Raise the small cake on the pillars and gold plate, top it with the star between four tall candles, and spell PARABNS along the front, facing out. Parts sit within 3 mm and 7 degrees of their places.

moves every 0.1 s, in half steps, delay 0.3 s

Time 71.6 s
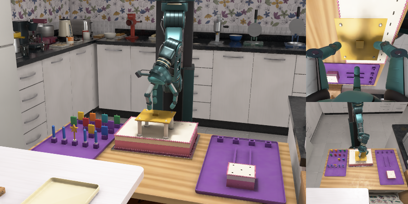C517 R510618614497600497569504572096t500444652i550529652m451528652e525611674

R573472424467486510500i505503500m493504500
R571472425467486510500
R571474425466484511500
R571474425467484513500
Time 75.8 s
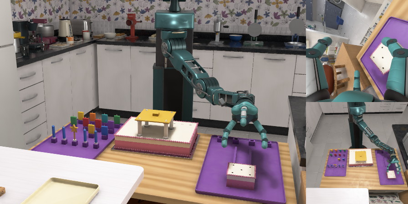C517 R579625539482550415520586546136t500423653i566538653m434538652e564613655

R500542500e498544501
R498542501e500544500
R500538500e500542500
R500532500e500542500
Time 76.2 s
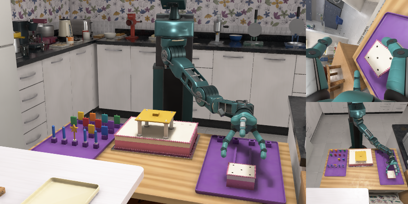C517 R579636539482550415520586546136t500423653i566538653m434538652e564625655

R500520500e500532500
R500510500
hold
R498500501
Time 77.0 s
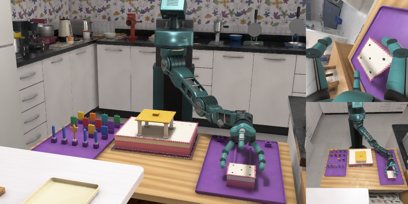C517 R579644539482550415520586546136t500423653i566538653m434538652e564633655

R497546500t500512500i490494500m510494500
R500526500t500510500i490494500m510494500
R500512500t500507500i490494500m510494500
Rt500504500i496498500m504497500
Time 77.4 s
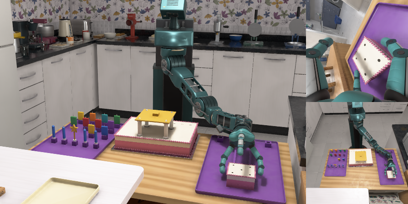C517 R578651539482550415520586547123t500430653i560535653m440535652e563634655

Rt500505500i496498500m504497500
Rt500506500i501500500m499500500
Rt500497500i496498500m504497500
Rt500501500i488493500m512493500
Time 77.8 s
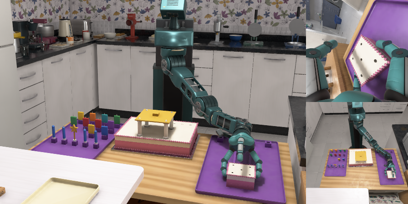C517 R578653539482550415520586546107t500438653i554531652m447531652e563633655

Rt500508500i480488499m520488499
Rt500514500i476486498m524486498
hold
hold
Rt500492500i497498500m503498500
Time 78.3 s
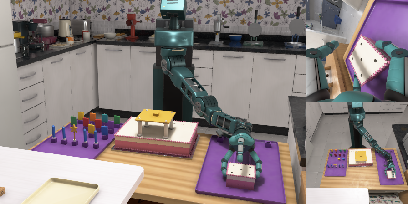C517 R578653539482550415520586547100t500445653i552530653m448530652e563633655

Rt500492500i496498500
R500494500i495497500
R500488500m506497500
Ri493496500
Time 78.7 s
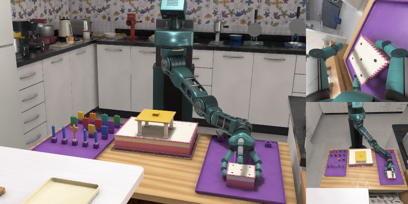C517 R578653539482550415520586547099t500447653i552530652m448530652e563633655

Rm507496500
Ri492495500m508495500
Ri491495500
Rm509495500
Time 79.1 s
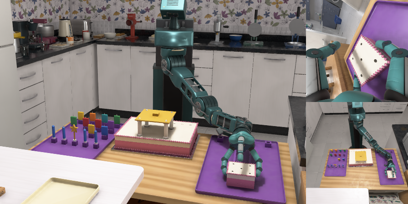C517 R578652539482550415520586547101t500444653i552530652m447530652e563633655

R498494501i490494500m510494500
R498486501e500490500
R500476500i489493500m511494500e500474500
R500464500i488493499m512493499e500464500
R501458502i487493499e500462500
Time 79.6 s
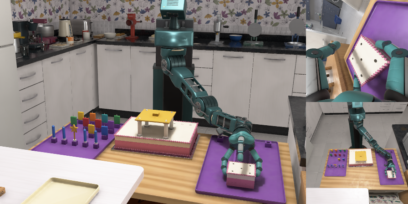C517 R578651539482550415520586547101t500444653i552530652m448530652e563633655

R501450502m513493500e500462500
R500450503i486492499e500462500
R498454501m514492500e500460500
R500458500i485492499e500458500
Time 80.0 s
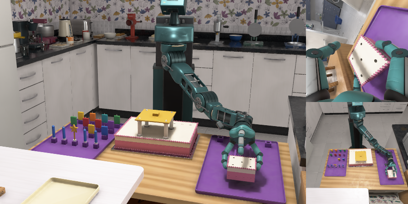C517 R578643539482550415520586547100t500444653i552530652m448530652e563625655

R500460500i485491499m515491499e500460500
R500460500m516491499e500460500
R500460500i484491499e500460500
R498462501i483490499m517490499e500462500
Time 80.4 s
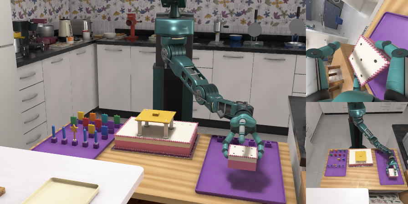C517 R578633539482550415520586546100t500444653i552530652m448530652e563616655

R498458501e500460500
R500456500i482490499m518490499e500458500
R500458500m519489499e500460500
R501462502i481489499e500462500
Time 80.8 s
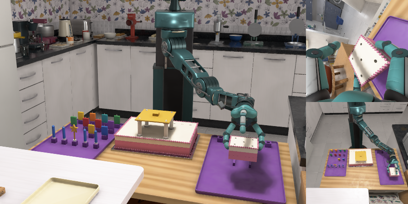C517 R578626539482550415520586546100t500444653i552530652m448530652e563610655

R501462502m520489499e500460500
R500460500i480489499m520488499e500458500
R498458501i480488499e500460500
R498456501i479488499m521488499e500460500
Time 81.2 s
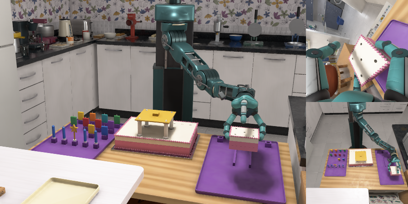C517 R578617539482550415520586546100t500444653i552530652m448530652e563601655

R500458500i478487498m521488498e500458500
R500458500m522487498e500460500
R500460500i477487498e500460500
R500460500e500460500
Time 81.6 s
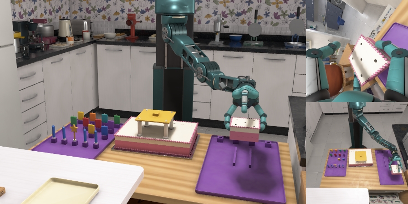C517 R578607539482550415520586546100t500444653i552530652m449530652e563590655

R498464501i476486498m523487498e500462500
R500470503m523487497e500460500
R501480502i475486497m524486497e500468500
Ri475485497e502484499
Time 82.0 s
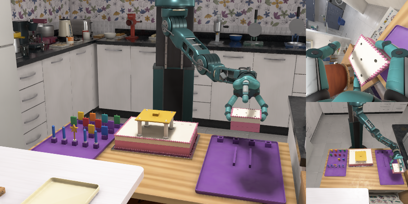C517 R578599539482550415520586546100t500444653i552530652m449530652e563582655

R500498500i474485497m525486497
hold
Ri473485497
Ri473484496m526485496
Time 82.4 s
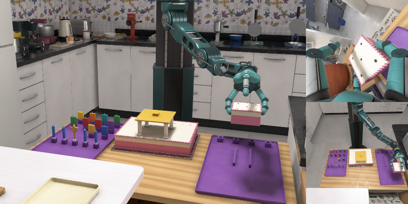C517 R578595539482550415520586547100t500444653i552530652m449530652e563577655

R498498501i472484496
R492498509m527485496
R482502519i471484496
R465506537m528484496
R450506553i471483495m528484495
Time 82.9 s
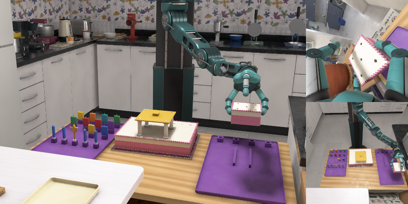C517 R578595539482550415520586546100t500444653i551530652m449530652e563580656

R437508566i470483495
R429508572m529483495
R429510575i469482495
R429510575
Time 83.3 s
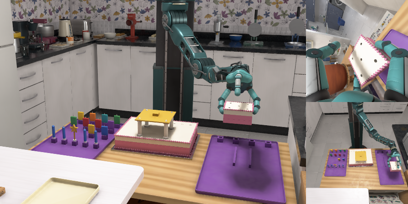C517 R570597548482550415520586547100t500444653i551530652m449530652e556598666

R427508576500500500500i468482494m530483494
R427508576
R427510576i468481494m531482494
R428510573i467481494
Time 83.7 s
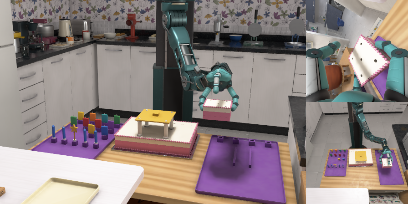C517 R555600564482550415520586547099t500444653i551530652m449529652e545613680

R428510573500500500500
R429512575i466481493
R429512575i466480493m532482494
R429510575
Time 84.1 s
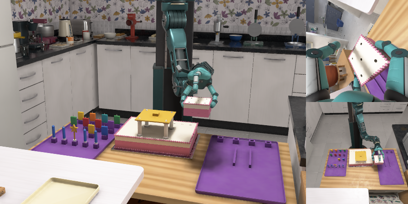C517 R539602580483550415520586547099t500444653i551530652m449529652e536622694

R429510575i465480492m532481493
R429512575500500500500m533481493
R431514571i464479492
R434514569
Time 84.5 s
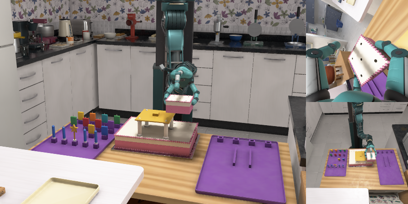C517 R523605596483550415520586547099t500444653i551530652m449529652e530627711

R444518558m534480493
R459522545
R477524526i463479492
R492520509
